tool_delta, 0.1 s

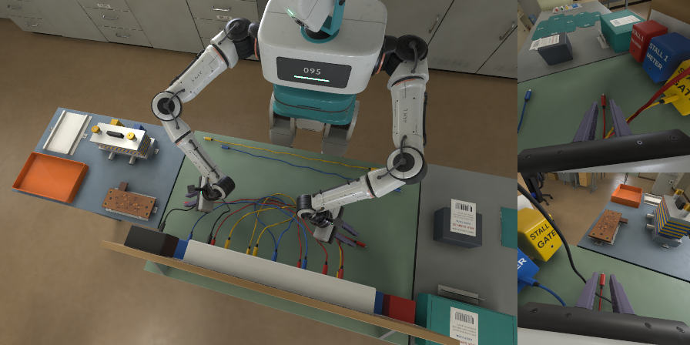R -394 1048 295, -71 71 3, 4 0 100, 28. L 218 1046 137, 64 71 -29, -41 0 -91, 28. Base. Camera 1096, -10 93 36, 99 11 0

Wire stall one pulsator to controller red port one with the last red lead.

R500501502500500500500 L501500501
